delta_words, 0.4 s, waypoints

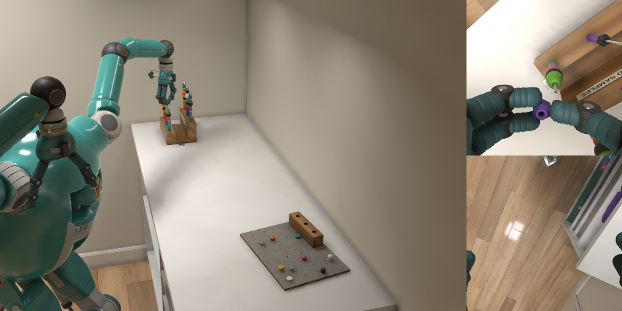R -391 606 1087, -1 100 0, 71 0 70, 126, tips 0 -75 146, 12 74 147, -12 74 147. L -277 785 2167, 0 100 -2, 41 2 91, 6, tips 0 13 129, 12 -10 130, -12 -11 130. Base. Camera 1772, 0 43 90, 100 0 0

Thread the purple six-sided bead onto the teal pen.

R right 0 L left 2 up 1 away 2 tipaway 0 close 6t500498499i500501499m500501499 B500500500
